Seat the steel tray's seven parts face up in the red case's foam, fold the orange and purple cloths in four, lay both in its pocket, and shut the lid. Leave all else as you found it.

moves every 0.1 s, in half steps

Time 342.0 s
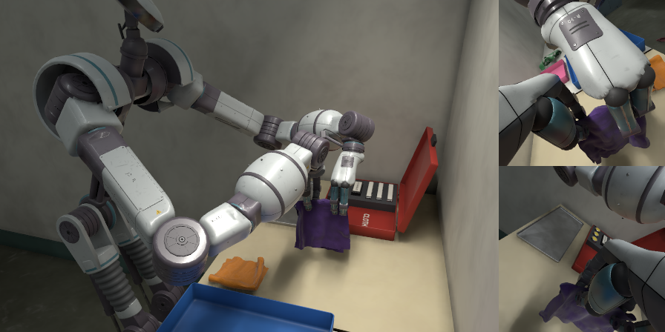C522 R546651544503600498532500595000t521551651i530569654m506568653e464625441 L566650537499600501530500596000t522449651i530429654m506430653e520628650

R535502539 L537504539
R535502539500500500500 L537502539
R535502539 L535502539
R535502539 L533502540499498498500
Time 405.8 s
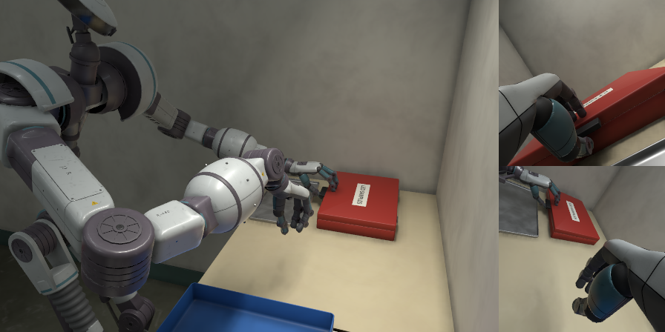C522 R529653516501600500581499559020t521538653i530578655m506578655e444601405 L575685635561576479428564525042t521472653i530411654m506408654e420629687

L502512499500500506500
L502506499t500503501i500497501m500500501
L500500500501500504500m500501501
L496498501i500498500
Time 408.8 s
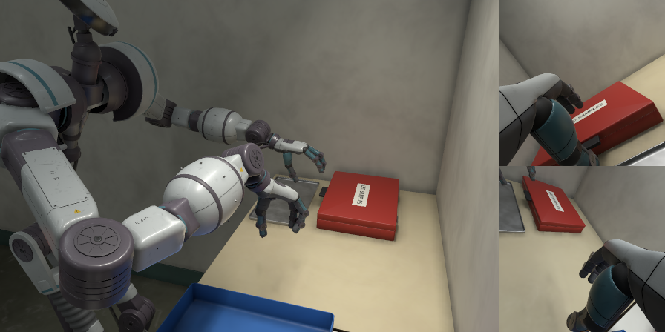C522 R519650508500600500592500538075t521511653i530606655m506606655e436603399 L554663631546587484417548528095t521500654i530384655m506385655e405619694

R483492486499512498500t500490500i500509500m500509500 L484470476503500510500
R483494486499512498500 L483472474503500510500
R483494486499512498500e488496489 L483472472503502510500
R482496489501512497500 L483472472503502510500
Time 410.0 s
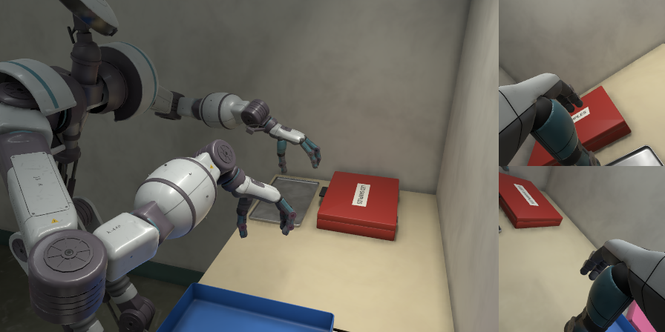C522 R509646500507600501599493514090t521502653i530613655m506613655e427605393 L544648612527596491409529531100t521503654i530382655m506382655e414612697

R487496492499508498500 L492486473502502508500
R492496494499506498500 L496490480
L496496489501500502500
R497500499
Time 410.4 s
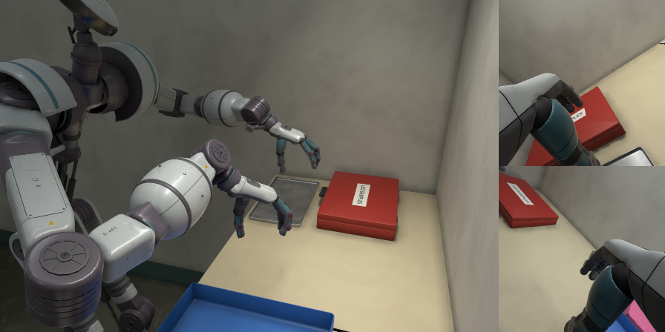C522 R508646499508600501599492511090t521502653i530613655m506613655e425605392 L542646609525596491409526531100t521503654i530382655m506382655e418610697

hold
hold
hold
hold
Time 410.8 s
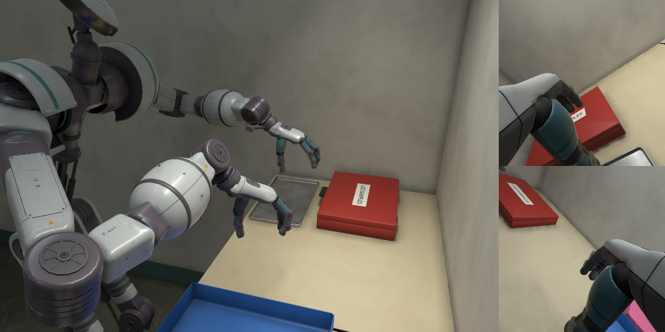C522 R507646499508600501599492511090t521502653i530613655m506613655e425605392 L542646609525596491409526531100t521503654i530382655m506382655e418609697

hold
hold
hold
hold
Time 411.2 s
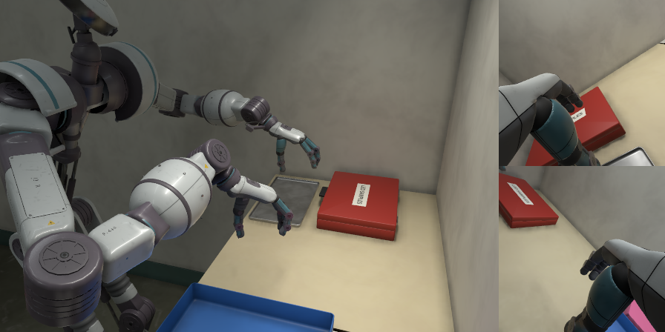C522 R507646499508600501599492511090t521502653i530613655m506613655e425605392 L542646609525596491409526531100t521503654i530382655m506382655e418609697

done
